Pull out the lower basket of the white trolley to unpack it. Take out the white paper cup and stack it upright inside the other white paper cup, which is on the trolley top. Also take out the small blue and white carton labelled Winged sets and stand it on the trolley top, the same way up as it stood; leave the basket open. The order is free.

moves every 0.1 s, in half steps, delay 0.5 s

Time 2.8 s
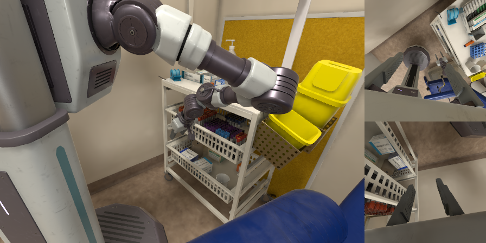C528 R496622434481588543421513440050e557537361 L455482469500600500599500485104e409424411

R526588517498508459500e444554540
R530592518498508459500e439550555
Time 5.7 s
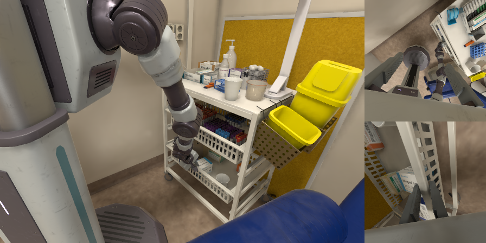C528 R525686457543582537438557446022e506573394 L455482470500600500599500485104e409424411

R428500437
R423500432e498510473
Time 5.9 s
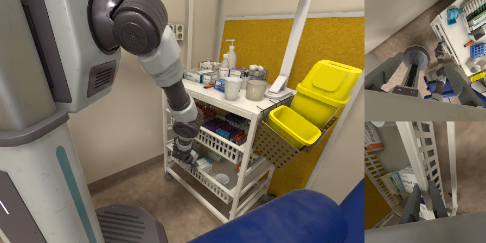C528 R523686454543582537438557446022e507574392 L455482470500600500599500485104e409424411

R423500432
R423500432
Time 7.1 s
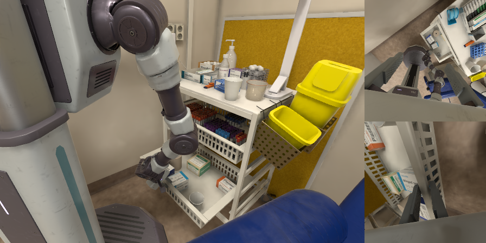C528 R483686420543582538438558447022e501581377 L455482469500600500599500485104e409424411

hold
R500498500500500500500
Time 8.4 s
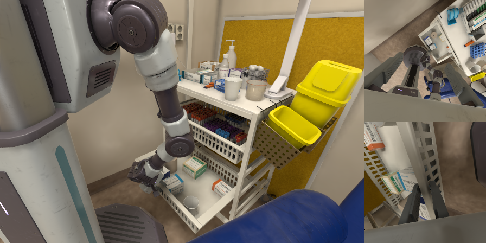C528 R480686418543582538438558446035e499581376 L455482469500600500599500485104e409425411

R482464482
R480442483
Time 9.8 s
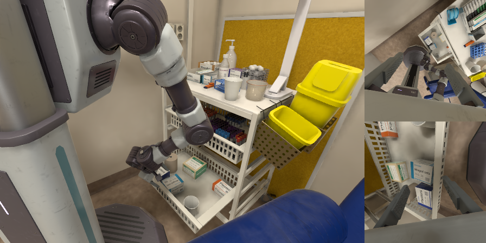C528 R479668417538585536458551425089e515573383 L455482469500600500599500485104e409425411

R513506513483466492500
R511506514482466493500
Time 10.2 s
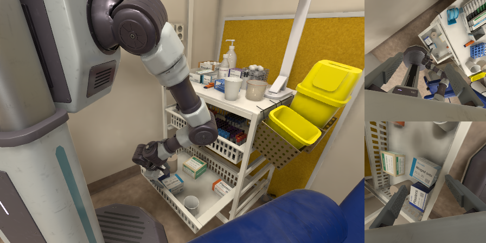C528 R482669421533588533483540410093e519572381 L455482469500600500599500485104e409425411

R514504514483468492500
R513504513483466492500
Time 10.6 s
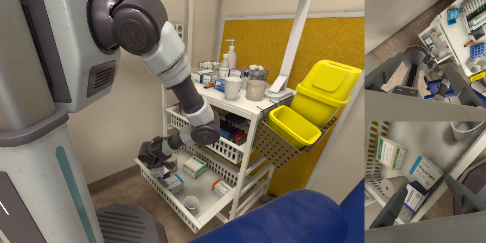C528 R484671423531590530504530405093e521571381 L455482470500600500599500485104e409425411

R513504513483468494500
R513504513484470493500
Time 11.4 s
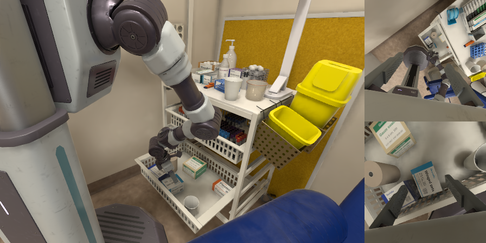C528 R490673429528594521550505413093e521569386 L455482470500600500599500485104e409425411

hold
hold
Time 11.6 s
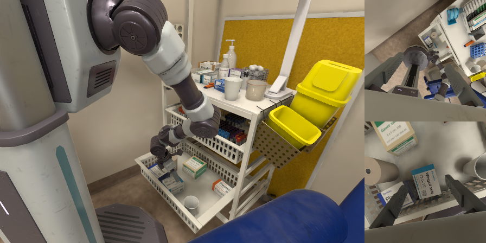C528 R491674430529594520556500417093e520569387 L455482470500600500599500485104e409425411

hold
R499498499
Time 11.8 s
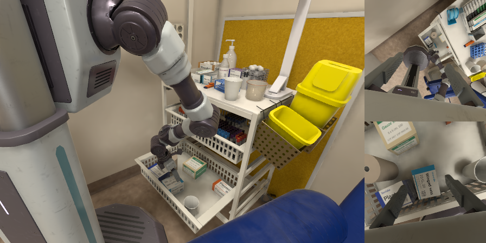C528 R491674429529594520557500418093e520569388 L455482470500600500599500485104e409424411

hold
hold
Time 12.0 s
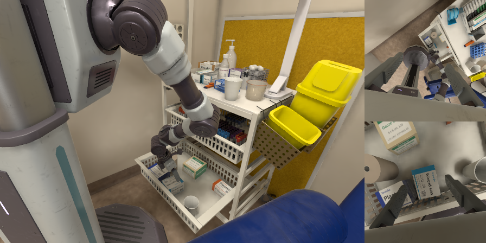C528 R491674430528594520557500418093e521569388 L455482469500600500599500485104e409424411

R501510501
R501526504
R501546507
R503558506
R503560503
R500552500
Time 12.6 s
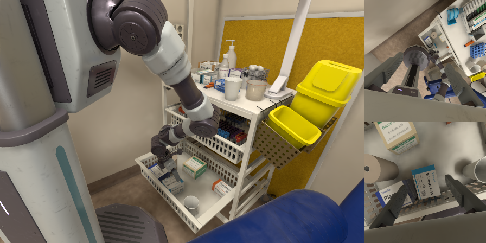C528 R492674430528594520557500418093e520569388 L455482469500600500599500485104e409424411

R499540499
R499526499
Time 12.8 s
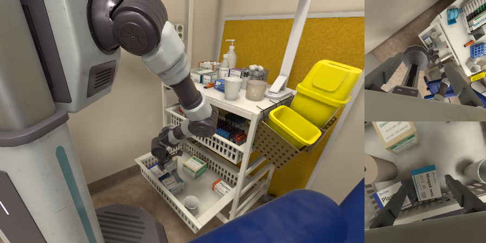C528 R492679430528594520557500418093e517570389 L455482469500600500599500485104e409425411

R500512500
hold
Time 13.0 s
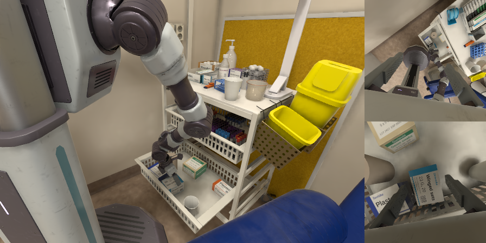C528 R492687431528594520557500418093e513572390 L455482470500600500599500485104e409425411

hold
R499498499500500500480
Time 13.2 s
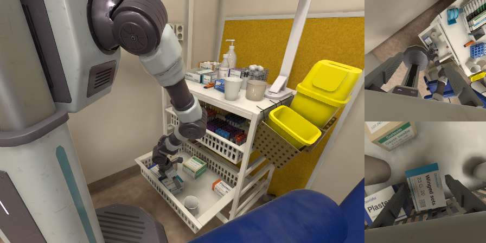C528 R492690431528594520557500418093e509574391 L455482469500600500599500485104e409425411

hold
hold
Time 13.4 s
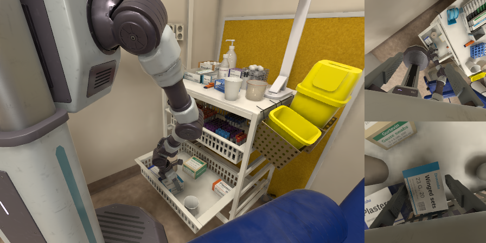C528 R492692431528594520557500418093e507574391 L455482469500600500599500485104e409425411

hold
hold
hold
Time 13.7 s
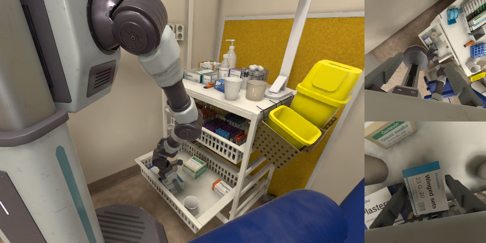C528 R492692431528594520557500418093e507574391 L455482469500600500599500485104e409425411

hold
hold
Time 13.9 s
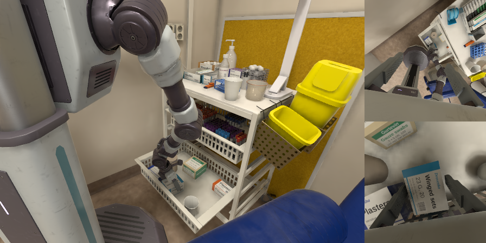C528 R492692431528594520557500418085e507574391 L455482469500600500599500485104e409425411

R500478500
R500456500
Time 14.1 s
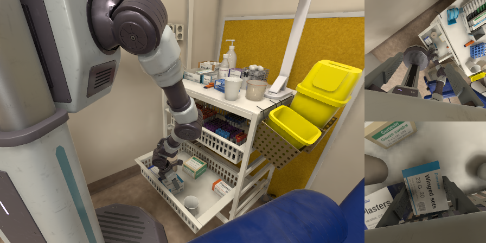C528 R492692431528594520557500418074e507574391 L455482469500600500599500485104e409425411

R503428500500498500500
R501406499500494500500
R508388503500484500500e579456494
R514384503500474500500
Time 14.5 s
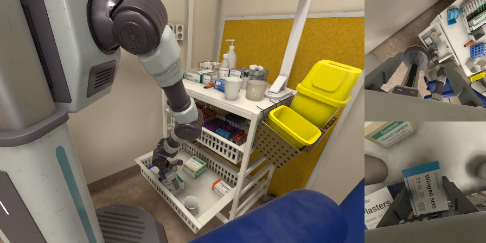C528 R492692431528594520557500418074e508574391 L455482470500600500599500485104e409425411

R518388501500466500500
R520392500500460500500
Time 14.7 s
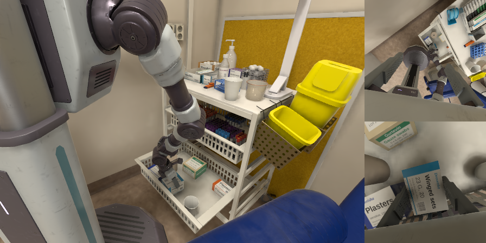C528 R492686431528594520557500418074e514572390 L455482470500600500599500485104e409425411

R520392500499458499500
R520392500500458497500
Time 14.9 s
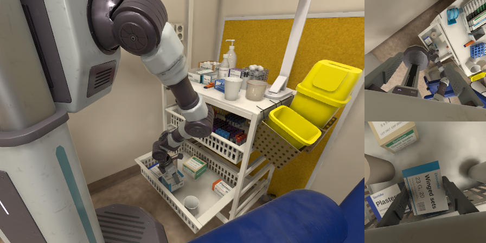C528 R492676431527594521559500420074e522567389 L455482469500600500599500485104e409424411

R518394499501460499500
R518394499500458500500
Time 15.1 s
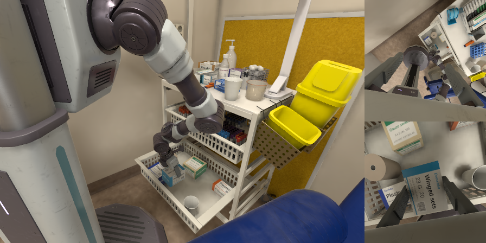C528 R494664431525594523567500426074e530562388 L455482469500600500599500485104e409424411

R516394504499458499500
R511398508499460499500
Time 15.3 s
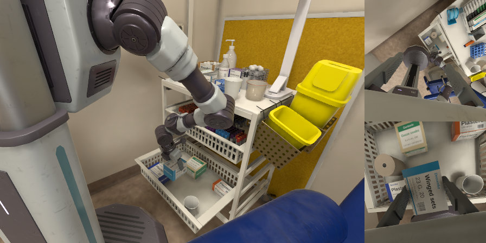C528 R496654431521594527577501437074e537556387 L455482469500600500599500485104e409424411

R504400513499460499500
R499400518499458499500e530426527
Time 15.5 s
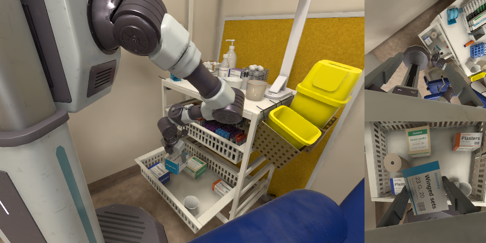C528 R498643431518594530586500448074e543550386 L455482469500600500599500485104e409424411

R492402525499458499500e526414540
R486404531499460499500e520406545
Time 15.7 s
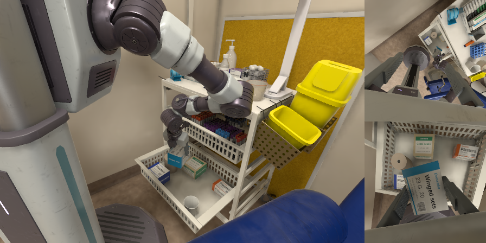C528 R500632431513594532592500462074e548544385 L455482469500600500599500485104e409424411

R482406535497460500500e513410541
R476408538499458501500e507412533
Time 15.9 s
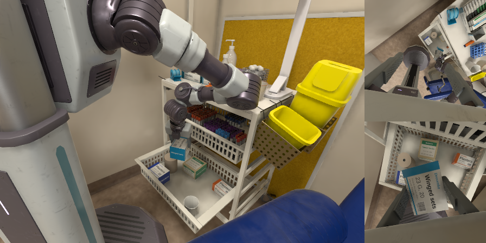C528 R501622432509594534597500475074e551538387 L455482470500600500599500485104e409424411

R475408540500458500500e506416528
R476408538500460500500e499422524
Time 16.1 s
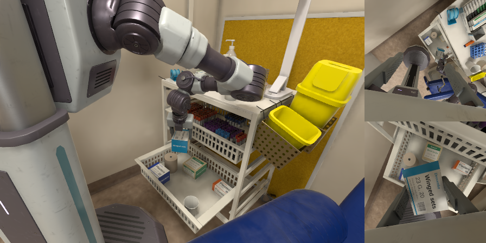C528 R501612434504594535599500490074e554529390 L455482469500600500599500485104e409424411

R476408538499460499500e497430523
R476408538500460500500e494432517
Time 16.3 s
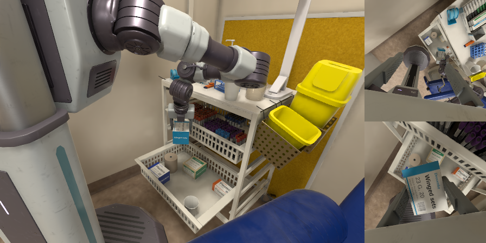C528 R500602438499594535600499504074e555520395 L455482470500600500599500485104e409424411

R476408541500460500500e493434516
R478408540500460500500e492430514
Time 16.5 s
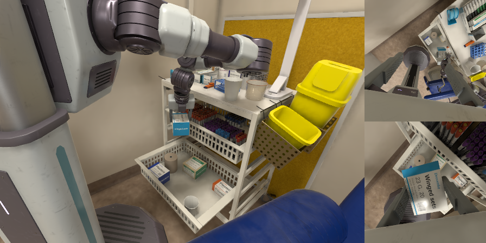C528 R497591443492594534598500522074e556511397 L455482470500600500599500485104e409424411

R476408538500458500500e487432516
R479410538500460500500e483438517
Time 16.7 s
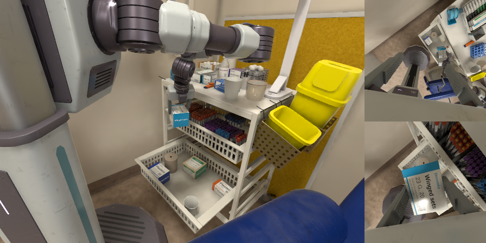C528 R495582447488594532593500536074e555503400 L455482469500600500599500485104e409424411

R485408544500462500500e480436517
R499412552500468500500e475434517
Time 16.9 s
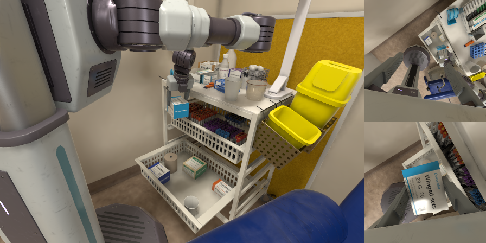C528 R492572451483594530587500549074e555496401 L455482470500600500599500485104e409424411

R527430566e476442513
R555456578500500500500e482466513
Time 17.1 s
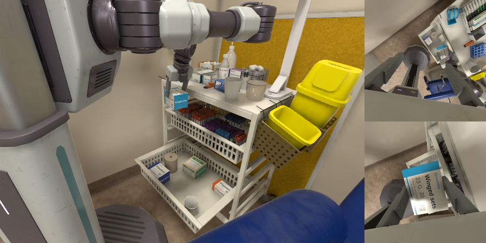C528 R491565454480594528581500558074e554489403 L455482470500600500599500485104e409424411

R575482578500516500500e487488513
R578498569500524500500e492498511
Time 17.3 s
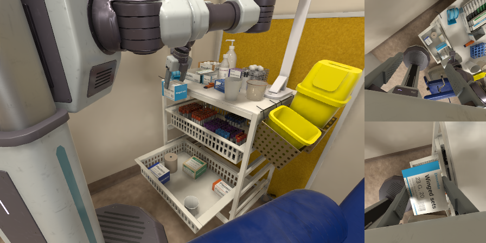C528 R489556458476594525572500569074e552483405 L455482469500600500599500485104e409424411

R565504551501522499500e493506513
R545502537501516499500e494506511
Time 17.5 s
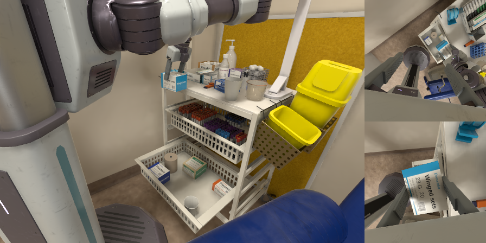C528 R491546466474594522564500577074e549476406 L455482469500600500599500485104e409424411

R523502517501510499500
hold
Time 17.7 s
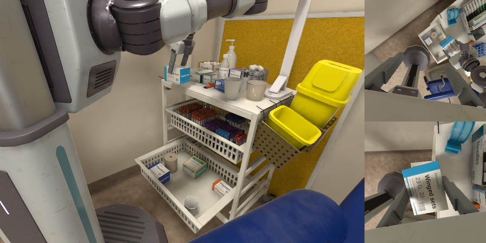C528 R496544473474594522565500576074e548474407 L455482470500600500599500485104e409424411

hold
hold
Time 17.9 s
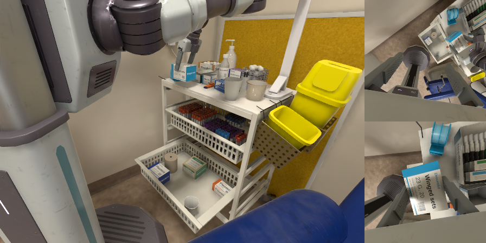C528 R504544480475594524572501570074e547474408 L456482470500600500599500485104e409424411

hold
hold
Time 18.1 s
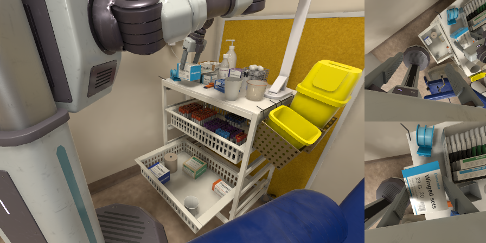C528 R509544483477594525575501566074e547475409 L456482470500600500599500485104e409424411

R496498499
R494498497
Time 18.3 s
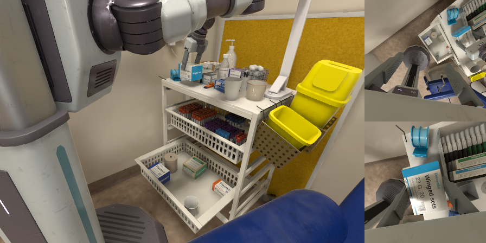C528 R509545483477594526576500566074e547475408 L455482470500600500599500485104e409424411

hold
hold
hold
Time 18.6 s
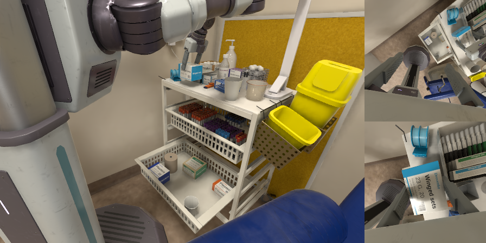C528 R509545483477594526576500565074e547475408 L455482470500600500599500485104e409424411

R500510497
R499524499
R499534499
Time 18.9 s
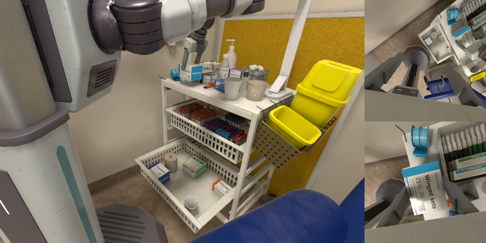C528 R509545483477594526576500566074e547475408 L455482470500600500599500485104e409424411

R499534499
R497528497
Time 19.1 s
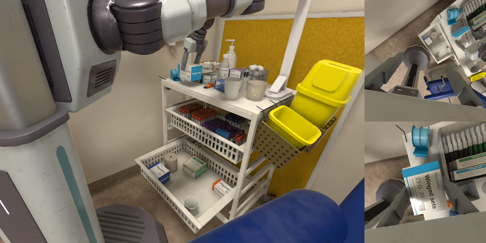C528 R509545483477594526576500565074e547475408 L455482470500600500599500485104e409424411

R497518497500500500515
R499508499
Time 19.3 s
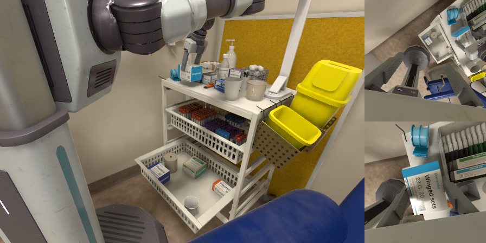C528 R509548483477594526576500565074e547476409 L455482469500600500599500485104e409424411

hold
hold
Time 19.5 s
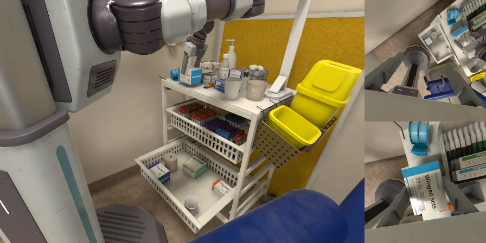C528 R509552483477594526576500565074e548478409 L455482470500600500599500485104e409424411

hold
hold
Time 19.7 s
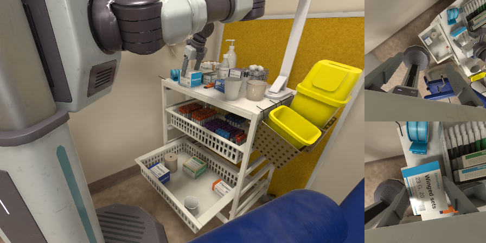C528 R509554483477594526576500565075e548480409 L455482470500600500599500485104e409424411

R499480496
R501460493
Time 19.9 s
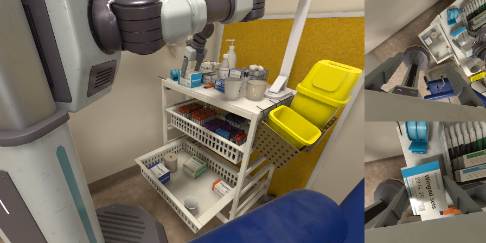C528 R509554483477594526576500565088e548480409 L455482469500600500599500485104e409424411

R504436490501500499500
R501428482e496452484
R484436459499492499500e501450473
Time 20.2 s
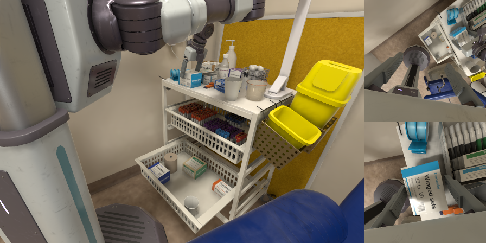C528 R509554483477594526576500565089e548480409 L455482470500600500599500485104e409424411

R463456435497484500500
R446482413497478500500
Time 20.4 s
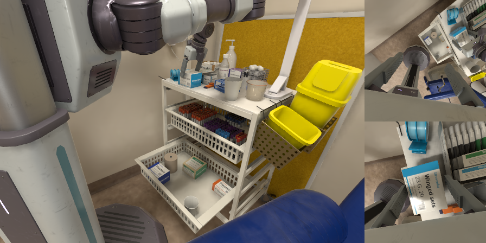C528 R509550483477594526576500565089e548478408 L455482470500600500599500485104e409424411

R436502405497476500500
R435522401497478500500
